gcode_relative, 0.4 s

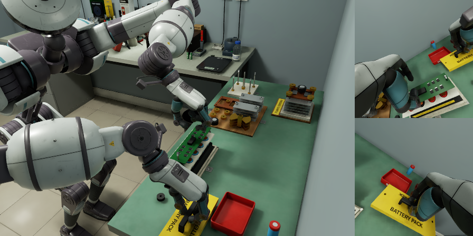R 830 -260 75, 0 0 -100, 100 -3 0, 9, tips 22 42 153, 34 72 155, 9 71 154. L 729 -11 151, 5 1 -100, -100 -4 -5, 14, tips 24 -34 133, 26 -81 135, 9 -54 93. Base. Camera 1040 -680 674, -40 74 -54, 89 45 -5

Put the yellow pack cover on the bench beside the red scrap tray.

T1 G91 G1 X0.2 Y0.0 Z-19.8 A-0.1 B0.2 C0.0 S0.0
T2 G91 G1 X-0.1 Y-0.8 Z0.3
